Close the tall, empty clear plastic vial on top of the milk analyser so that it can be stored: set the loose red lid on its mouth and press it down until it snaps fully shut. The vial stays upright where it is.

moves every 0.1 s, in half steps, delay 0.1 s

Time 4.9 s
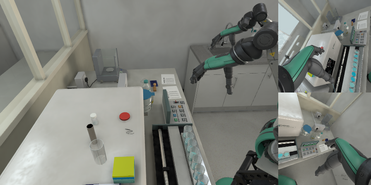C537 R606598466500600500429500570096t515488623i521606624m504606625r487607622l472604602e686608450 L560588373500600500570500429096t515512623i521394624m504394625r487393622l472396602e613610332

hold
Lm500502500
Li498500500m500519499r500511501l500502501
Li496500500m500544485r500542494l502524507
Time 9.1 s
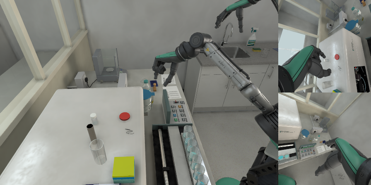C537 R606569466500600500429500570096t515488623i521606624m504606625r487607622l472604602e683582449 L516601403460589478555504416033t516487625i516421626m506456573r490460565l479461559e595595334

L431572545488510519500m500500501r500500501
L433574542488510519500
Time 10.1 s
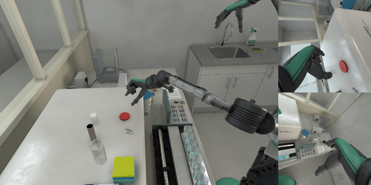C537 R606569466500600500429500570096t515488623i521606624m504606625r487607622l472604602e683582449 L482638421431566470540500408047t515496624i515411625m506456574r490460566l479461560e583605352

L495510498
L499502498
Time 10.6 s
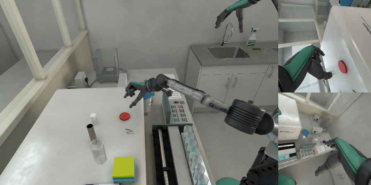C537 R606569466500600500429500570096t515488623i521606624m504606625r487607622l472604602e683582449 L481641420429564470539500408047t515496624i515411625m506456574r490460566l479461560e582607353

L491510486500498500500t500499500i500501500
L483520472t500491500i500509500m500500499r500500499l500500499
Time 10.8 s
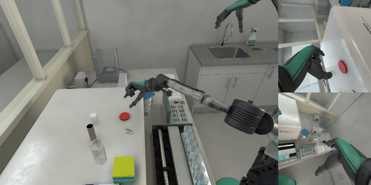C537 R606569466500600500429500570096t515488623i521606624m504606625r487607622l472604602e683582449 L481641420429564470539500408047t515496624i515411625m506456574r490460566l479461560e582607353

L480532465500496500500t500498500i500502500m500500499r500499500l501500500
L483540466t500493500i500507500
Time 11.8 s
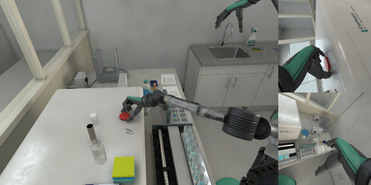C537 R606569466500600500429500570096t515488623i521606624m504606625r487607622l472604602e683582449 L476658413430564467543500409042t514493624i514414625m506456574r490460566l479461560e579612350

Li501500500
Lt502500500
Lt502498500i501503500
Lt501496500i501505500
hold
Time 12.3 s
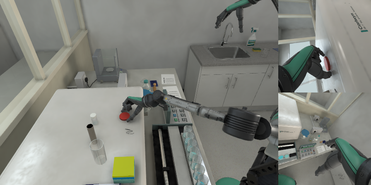C537 R606569466500600500429500570096t515488623i521606624m504606625r487607622l472604602e683582449 L476658413430564467543500409041t514492624i514415625m506456574r490460566l479461560e579612350

Lt501496500i500506500
Lt501496500i500505500
Lt501496500i500505500
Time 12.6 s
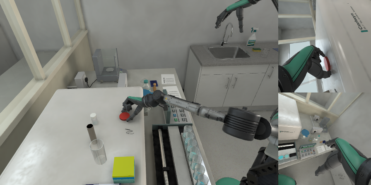C537 R606569466500600500429500570096t515488623i521606624m504606625r487607622l472604602e683582449 L476658413430564467543500409038t514490624i514417625m506456574r490460566l479461560e579612350

Li501505500
Lt502496500i501505500
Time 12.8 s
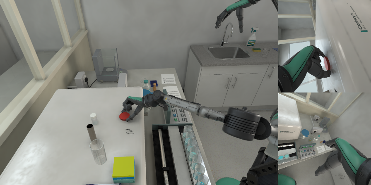C537 R606569466500600500429500570096t515488623i521606624m504606625r487607622l472604602e683582449 L476658413430564467542500409034t513488624i514420625m506456574r490460566l479461560e580612350

Lt502500500i501501500
Lt502495500i502506500m500500499r500500499l500500499
Lt502489499i502511499m500500497r500500497l501500497
Lt502485498i502515498
L499502498m500500497r500500497
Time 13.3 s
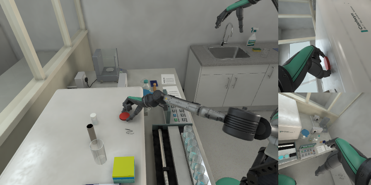C537 R606569466500600500429500570096t515488623i521606624m504606625r487607622l472604602e683582449 L476658413430564467542500409033t514487624i515421625m506456573r490460565l479461559e580612350

L499490498500498500500t502485498i502516498m500500497r500500497l501500497
L498476494501498502500m500500497r500500497
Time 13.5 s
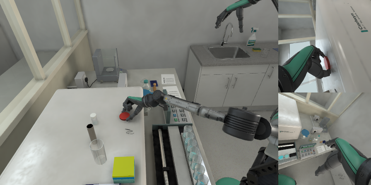C537 R606569466500600500429500570096t515488623i521606624m504606625r487607622l472604602e683582449 L476658413430564467542500409031t514486624i515421625m506456571r490460563l479461557e580612350

L496454482500498506500m500500497r500500497
L496438465498496507500t500485498m500500497r500500497l500500498
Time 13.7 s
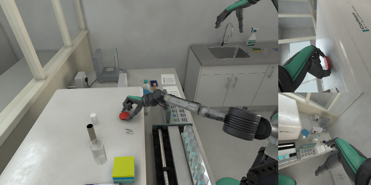C537 R606569466500600500429500570096t515488623i521606624m504606625r487607622l472604602e683582449 L476656412430564467543500410031t515486624i515422625m506456569r490460561l479461556e580611350

L495432446499494509500
L491436431499494509500m500500497r500499497l500500498
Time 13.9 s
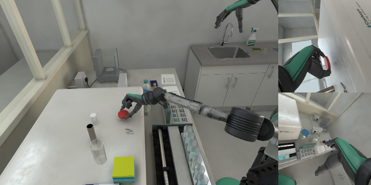C537 R606569466500600500429500570096t515488623i521606624m504606625r487607622l472604602e683582449 L475650409429562466544501410031t515486624i515422625m506456568r491460560l479461555e581610347

L487444419499494509500
L483454415499494509500t501485498m500500497l500499498
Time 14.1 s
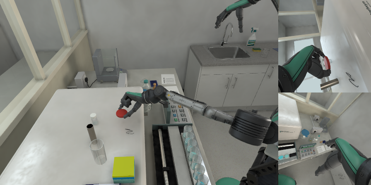C537 R606569466500600500429500570096t515488623i521606624m504606625r487607622l472604602e683582449 L474643401428559464546503411031t514486624i515422625m506456566r491460558l479461553e582609342

L481460411500494511500
L481464409498494511500m500499498r499499499
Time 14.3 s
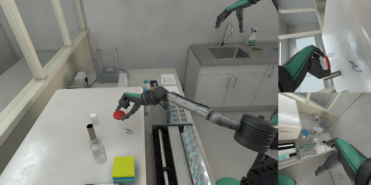C537 R606569466500600500429500570096t515488623i521606624m504606625r487607622l472604602e683582449 L473638392427557463548504412031t514486624i515422625m506456565r491459557l479460552e584609336

L481468409498496511500
L478474408497494510500r499499499l500499499
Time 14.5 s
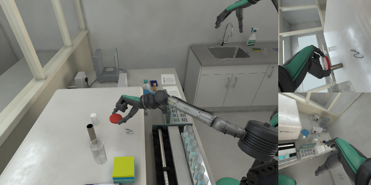C537 R606569466500600500429500570096t515488623i521606624m504606625r487607622l472604602e683582449 L470634382425554461549506413032t514486624i515422625m506456563r490459557l479460552e585611330

L474478407499494509500
L473482410499494509500
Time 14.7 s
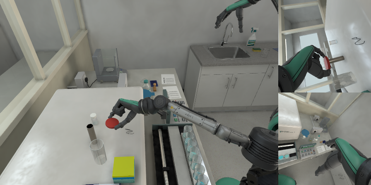C537 R606569466500600500429500570096t515488623i521606624m504606625r487607622l472604602e683582449 L468631372424551459551507414032t514486624i515422625m506455563r490459556l479459551e586614326

L472488425499496509500t502485498r500498500l500499500
L474494443498496507500
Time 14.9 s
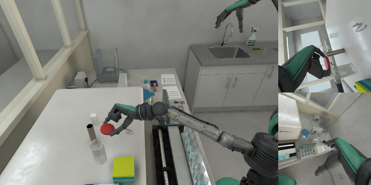C537 R606569466500600500429500570096t515488623i521606624m504606625r487607622l472604602e683582449 L465629363423548458552509415032t514486624i515422625m506455563r490458556l478459551e587616323

L480498463498496505500
L485500476500498504500
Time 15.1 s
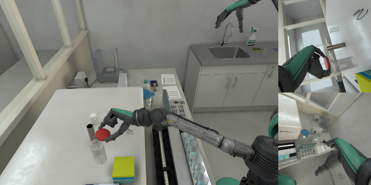C537 R606569466500600500429500570096t515488623i521606624m504606625r487607622l472604602e683582449 L462628356422546457553510416032t515486624i515422625m506455563r490457556l478458551e587618322

L492500490
hold
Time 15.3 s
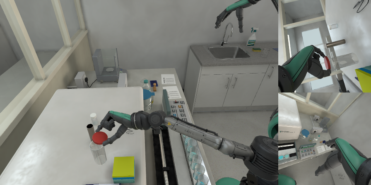C537 R606569466500600500429500570096t515488623i521606624m504606625r487607622l472604602e683582449 L460628353422545456553510416032t515486624i515422625m506455563r490457556l478458551e587618322

hold
hold
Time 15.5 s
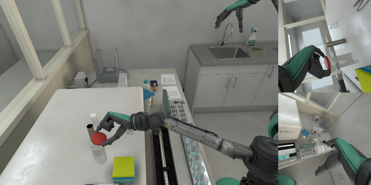C537 R606569466500600500429500570096t515488623i521606624m504606625r487607622l472604602e683582449 L460629353422544456553511416032t515486624i515422625m506455563r490457556l478458551e587618322

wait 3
L500506494497500503500t500488499i501513498
L501512491495500504500t500490499i501511499
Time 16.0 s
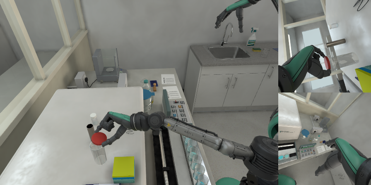C537 R606569466500600500429500570096t515488623i521606624m504606625r487607622l472604602e683582449 L460629353422544456553511416032t515486624i515422625m506455563r490457556l478458551e587618322

L502516493t500492499i500509499
L499512496t500493499i500508499m500500501
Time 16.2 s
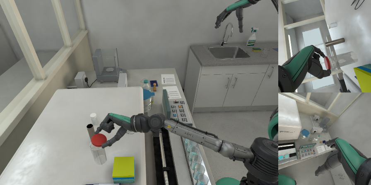C537 R606569466500600500429500570096t515488623i521606624m504606625r487607622l472604602e683582449 L460630352421542455553510416032t515486624i515422625m506455563r490457556l478458551e587619321

L495510498i500507499r500501501l501501501
L491506499t500494500m500500502
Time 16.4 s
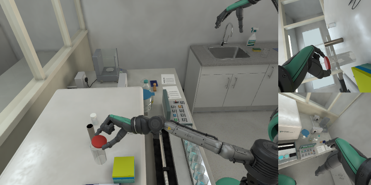C537 R606569466500600500429500570096t515488623i521606624m504606625r487607622l472604602e683582449 L460631351421542455553510416033t515487624i515422625m506455563r490457556l478458551e587620321

L489502500i501506500m500500502r500501502l501501502
L489500500t500494500i501505500m500501502
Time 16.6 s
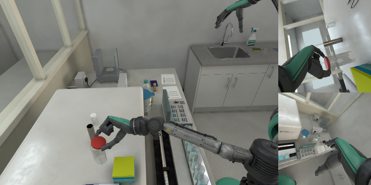C537 R606569466500600500429500570096t515488623i521606624m504606625r487607622l472604602e683582449 L459632351421542455553510416033t515487624i514422625m506455564r490458557l478459552e586620321

L489498498m500501502r500500502
L489500498l500500501
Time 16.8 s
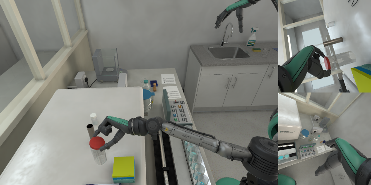C537 R606569466500600500429500570096t515488623i521606624m504606625r487607622l472604602e683582449 L458632351421542455553510416033t514487624i515422626m506455565r490458558l479459553e586619323

L491502499501500497500m500500502r500501501
L493500498502498493500t500495500
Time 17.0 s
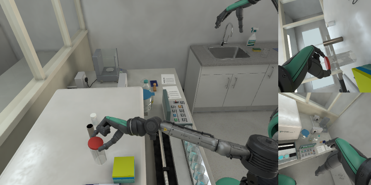C537 R606569466500600500429500570096t515488623i521606624m504606625r487607622l472604602e683582449 L456632351421542455553510416033t514487624i515422626m506456566r490458559l479459553e585619324

L493500498503498486500l501501501
L496502500504500482500t500496500i500504500l500500501
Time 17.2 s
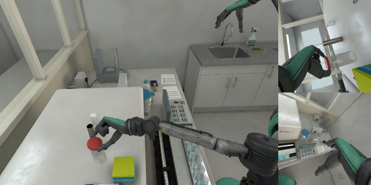C537 R606569466500600500429500570096t515488623i521606624m504606625r487607622l472604602e683582449 L456633351422544455554509416033t514487624i515422626m506456567r490459559l478459554e585618326

L499500503501502487500t500498500i500501500l500499500
Lt501500500i500499500l500499499
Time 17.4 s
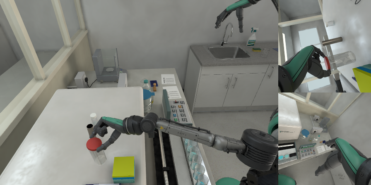C537 R606569466500600500429500570096t515488623i521606624m504606625r487607622l472604602e683582449 L455633350426550456555507416033t514487625i515422626m506456568r490459560l479460554e583617330

Lt500501500i500499500m500500499
L499500498t500502500i500498500
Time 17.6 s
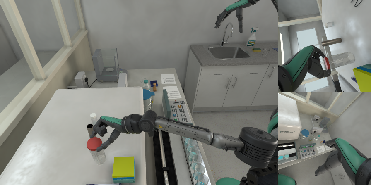C537 R606569466500600500429500570096t515488623i521606624m504606625r487607622l472604602e683582449 L455633351427552456554505416034t514488625i515421626m506456568r490459560l478459554e583617331

Lt500503500i500498500
Lt500504500i500496500
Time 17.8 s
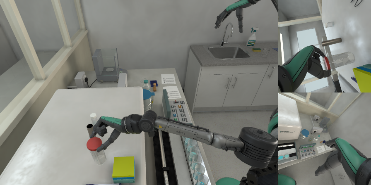C537 R606569466500600500429500570096t515488623i521606624m504606625r487607622l472604602e683582449 L455633351427552456554505416035t514489625i515420626m506456567r490459559l478459553e583617331

Lt500502500i500496500m500500503r500500502l500500502
L502498499m500500505r500499503l500500503
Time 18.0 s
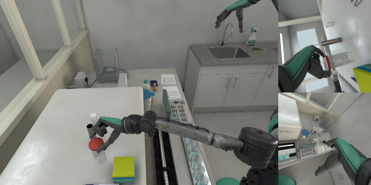C537 R606569466500600500429500570096t515488623i521606624m504606625r487607622l472604602e683582449 L455633351427552456554505416038t514490625i515418626m506456567r490459559l478459553e583617331

L502490499t501500500m500500506r500500504l500502505
L504484500t501498500i500502500m500500505r500501505l501502505
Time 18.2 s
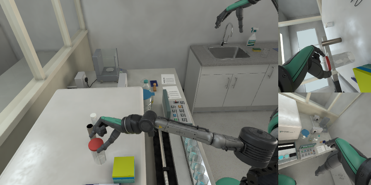C537 R606569466500600500429500570096t515488623i521606624m504606625r487607622l472604602e683582449 L455633351427552456554505416040t514491625i515416626m506456569r490459561l478459555e583617331

L504484500499498496500t500492500i500508500
L502488499497498493500t500489500i500511500
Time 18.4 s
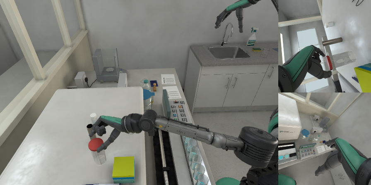C537 R606569466500600500429500570096t515488623i521606624m504606625r487607622l472604602e683582449 L455632351427552456554505416040t515491625i515415626m506456572r490459563l478460557e583617331

L500492500495500493500t500490500i500511500
L500496500495500493500t500490500i500508500
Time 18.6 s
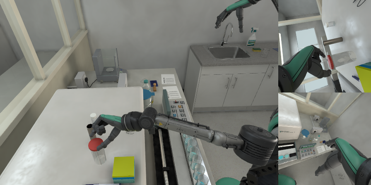C537 R606569466500600500429500570096t515488623i521606624m504606625r487607622l472604602e683582449 L456631350428553455555504416034t515487625i515420626m506456574r490460566l479461560e582616333

L500496500t500492500i500507500
Lt500500499i500505499l500500499
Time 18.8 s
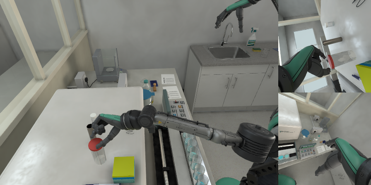C537 R606569466500600500429500570096t515488623i521606624m504606625r487607622l472604602e683582449 L456630350430554454555500416022t515480625i515428626m506456574r490460566l479461560e582615334

Lt501498499i501508499m500500498r500500498l500500498
Li500502500m500500501r499500500l500500499
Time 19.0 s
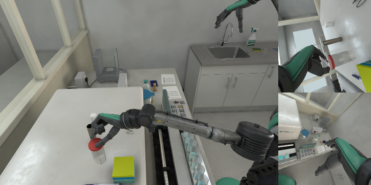C537 R606569466500600500429500570096t515488623i521606624m504606625r487607622l472604602e683582449 L455630350430554454555500416017t515476625i515431626m506456574r490460566l479461560e582615335

Lt500495499i500504499m500500499r500500499l500500499
Lt500496500m500500498r500499498l500499498
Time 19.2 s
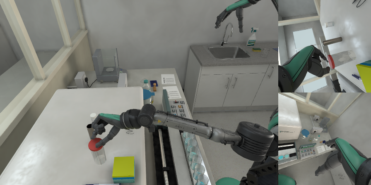C537 R606569466500600500429500570096t515488623i521606624m504606625r487607622l472604602e683582449 L456630350430554454555500416015t515476624i516435625m506456573r490460565l479461559e582615335

Lt500502501i500499500m500500501r500500501l500500501
L501502502t500499500i500501500m500500501r500500501l500500501
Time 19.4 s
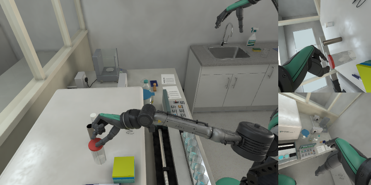C537 R606569466500600500429500570096t515488623i521606624m504606625r487607622l472604602e683582449 L456630350430554454555500416012t515473623i515436625m506456573r490460564l478461558e582615335

L503506503t500501501i500497501m500500502r500500502
L503508501t500499500r500500501
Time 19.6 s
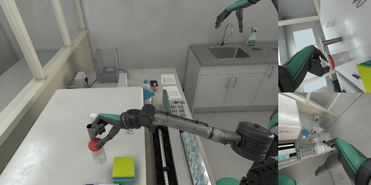C537 R606569466500600500429500570096t515488623i521606624m504606625r487607622l472604602e683582449 L456630351430554454555500416014t515474624i515435625m506457574r490460565l478461559e582615335

L499510498l501500501
L497510499
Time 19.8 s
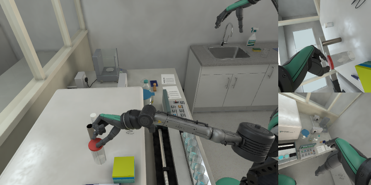C537 R606569466500600500429500570096t515488623i521606624m504606625r487607622l472604602e683582449 L456631351430554454555500416014t515474624i516434625m506456574r490460566l478461559e582616334

L497510499
L497514499
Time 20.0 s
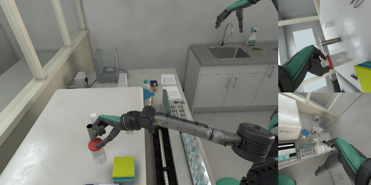C537 R606569466500600500429500570096t515488623i521606624m504606625r487607622l472604602e683582449 L456632351430554454555500416014t515474624i515433625m506456574r490460566l479461560e582616334

L497518497i500499500
L497522497
